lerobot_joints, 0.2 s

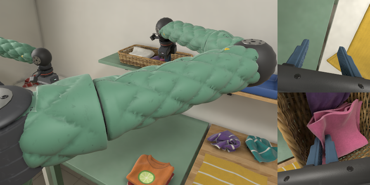R joints 97 38 -95 90 -103 75 -35, 947 -174 1199, 39 0 -92, 92 -1 39, 8. L joints 95 68 -108 135 -100 75 68, 554 281 1043, 5 -5 -100, 0 100 -5, 58. Torso joints 796. Base. Camera -31 -546 1558, 77 43 -46, 50 -87 3
{"right_j1.pos": 97.1, "right_j2.pos": 38.0, "right_j3.pos": -94.7, "right_j4.pos": 90.1, "right_j5.pos": -103.2, "right_j6.pos": 75.4, "right_j7.pos": -35.2, "right_grip.pos": 7, "left_j1.pos": 94.7, "left_j2.pos": 67.5, "left_j3.pos": -107.6, "left_j4.pos": 134.5, "left_j5.pos": -100.3, "left_j6.pos": 75.2, "left_j7.pos": 67.9, "left_grip.pos": 53, "t1.pos": 795.7, "forward.pos": 0.0, "left.pos": 0.0, "turn_left.pos": 0.0}

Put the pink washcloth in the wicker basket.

{"right_j1.pos": 97.1, "right_j2.pos": 37.9, "right_j3.pos": -94.7, "right_j4.pos": 90.0, "right_j5.pos": -103.1, "right_j6.pos": 75.5, "right_j7.pos": -35.3, "right_grip.pos": 23, "left_j1.pos": 94.7, "left_j2.pos": 67.5, "left_j3.pos": -107.6, "left_j4.pos": 134.5, "left_j5.pos": -100.3, "left_j6.pos": 75.2, "left_j7.pos": 67.9, "left_grip.pos": 53, "t1.pos": 795.7, "forward.pos": 0.0, "left.pos": -0.1, "turn_left.pos": 0.0}
